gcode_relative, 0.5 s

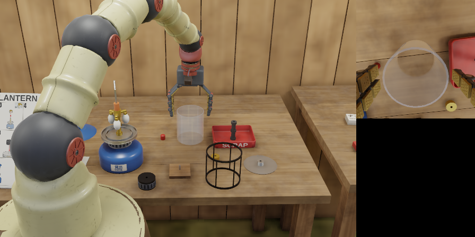R 756 -251 107, 1 0 -100, -4 -100 0, 118. Base. Camera -600 -268 825, 88 4 -48, 4 -100 -1

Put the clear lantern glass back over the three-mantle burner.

G91 G1 X-0.4 Y0.5 Z-0.7 A-0.4 B0.2 C0.0 S92.4
